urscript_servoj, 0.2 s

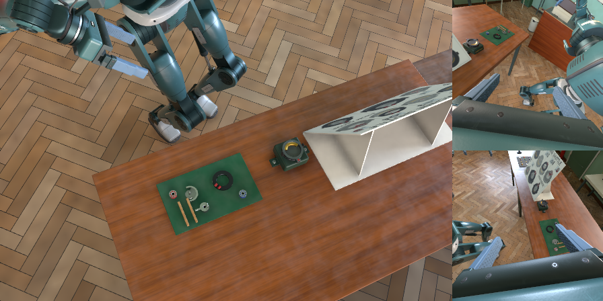R joints 88 120 -47 112 -39 89 -54, 257 -422 1210, 53 52 -67, 82 -52 24, 110. L joints 68 44 -38 105 -54 88 -28, 385 97 1142, -25 -80 -54, -97 18 18, 110. Torso joints 369. Base. Camera 712 -762 1918, -22 36 -91, 80 60 5
servoj([1.5358, 2.0912, -0.8238, 1.9461, -0.6778, 1.5606, -0.9405]) # right
rq_move(0) # right
servoj([1.1830, 0.7664, -0.6573, 1.8371, -0.9431, 1.5438, -0.4903]) # left
rq_move(0) # left
set_torso([0.369])
set_base([0.000, 0.000, 0.0000])

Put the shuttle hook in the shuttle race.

servoj([1.5346, 2.0900, -0.8228, 1.9468, -0.6796, 1.5582, -0.9386]) # right
servoj([1.1825, 0.7652, -0.6582, 1.8331, -0.9432, 1.5458, -0.4930]) # left
set_base([-0.001, 0.000, -0.0025])
